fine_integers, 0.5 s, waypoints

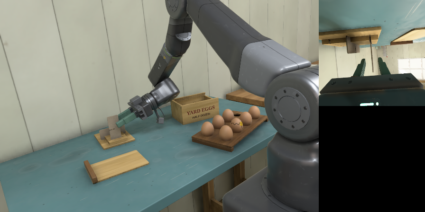R 683 88 80, 17 94 -31, -98 18 0, 37. Base. Camera -143 459 405, 79 -53 -30, -59 -80 -11
68264,8764,7968,-12842,15319,9291,3702,0,0,0

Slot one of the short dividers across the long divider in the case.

68221,8770,8014,-12841,15334,9316,254,7,-14,-1
